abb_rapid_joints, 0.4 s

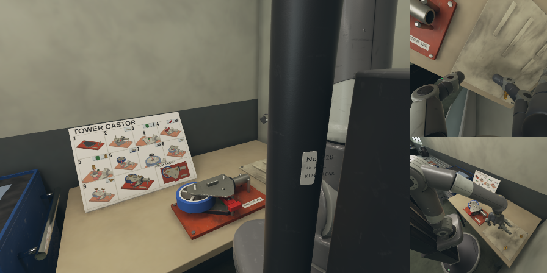R joints 7 1 -6 125 -17 62 9, 442 -89 105, 1 -1 -100, 79 -62 1, 59, tips 0 -42 176, 30 125 157, 0 40 178, -30 123 159. Torso joints 678. Base. Camera -244 256 435, 95 -7 -31, -9 -99 -6
MoveAbsJ [7.0,1.3,-6.1,125.2,-16.7,61.6,8.5], vmax, fine, tool0;
g_MoveTo 58.9;
Set_thumb [0.0,-42.1,175.8];
Set_index [30.3,125.0,156.7];
Set_middle [0.0,40.1,178.4];
Set_ring [-30.3,122.7,158.9];
Set_torso [678.2];
Set_base [0.0,0.0,0.0];

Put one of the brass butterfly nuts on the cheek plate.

MoveAbsJ [14.9,7.1,-9.9,120.1,-13.8,60.1,-35.3], vmax, fine, tool0;
Set_thumb [0.0,-41.6,175.9];
Set_index [30.3,124.2,156.6];
Set_middle [0.0,40.2,178.3];
Set_ring [-30.3,125.0,157.2];
Set_base [0.1,0.0,0.0];
